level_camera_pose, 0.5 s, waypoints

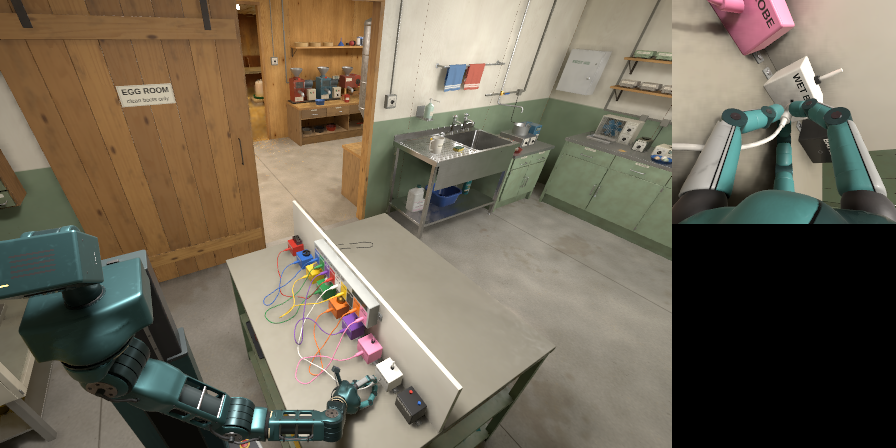R 158 1055 577, 80 26 54, 59 -48 -64, 7, tips 0 -9 150, 14 8 151, -9 5 151. Base. Camera 1943, 2 56 83, 100 -3 0
R540764394580526554559452436007t500500500i500500500m500500500 B500500500

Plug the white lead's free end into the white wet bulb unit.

R541764395580526554559452436026t500525482i467481472m534481469
